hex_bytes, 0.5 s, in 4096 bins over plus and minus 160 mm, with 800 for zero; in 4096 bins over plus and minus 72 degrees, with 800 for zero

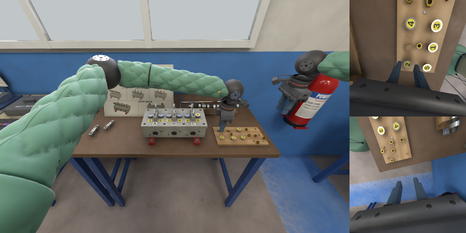R 496 376 505, 0 100 0, 1 0 100, 31. L 237 483 504, 0 100 0, -16 0 -99, 32. Base. Head 0 39. Camera 528, 0 64 77, 100 0 0

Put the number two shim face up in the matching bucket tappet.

7FE805802800800800B867FD80286C7FE7FF80FFFF800800800800800
